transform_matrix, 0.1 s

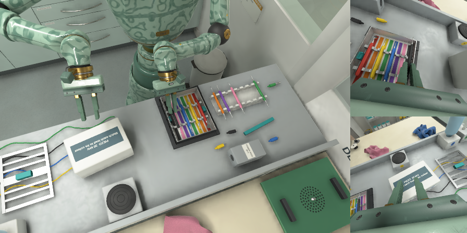R 496 -347 1078, 73 -12 -67, -16 -99 0, 30. L 488 -67 945, 68 -6 -73, 2 -100 9, 8. Base. Camera 872 -238 1760, -39 19 -90, 32 94 6
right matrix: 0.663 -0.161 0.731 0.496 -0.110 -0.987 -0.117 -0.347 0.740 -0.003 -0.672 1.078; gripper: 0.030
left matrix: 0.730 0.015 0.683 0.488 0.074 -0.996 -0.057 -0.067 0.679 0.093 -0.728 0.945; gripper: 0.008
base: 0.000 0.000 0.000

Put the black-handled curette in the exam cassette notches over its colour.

right matrix: 0.663 -0.159 0.732 0.496 -0.110 -0.987 -0.116 -0.347 0.741 -0.004 -0.672 1.078
left matrix: 0.731 0.015 0.683 0.487 0.074 -0.996 -0.057 -0.067 0.679 0.092 -0.728 0.943; gripper: 0.000
